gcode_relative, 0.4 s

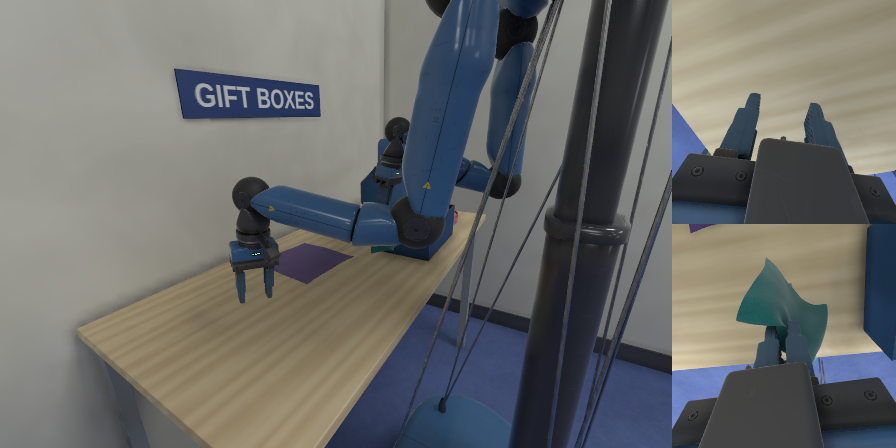R 357 -88 223, 17 8 -98, 3 -100 -8, 10. L 446 353 118, 10 3 -99, -48 -87 -7, 48. Base. Camera -65 743 471, 56 -77 -31, -82 -57 -4

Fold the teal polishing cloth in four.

T1 G91 G1 X0.0 Y0.0 Z0.0 A0.0 B0.0 C0.0 S5.6
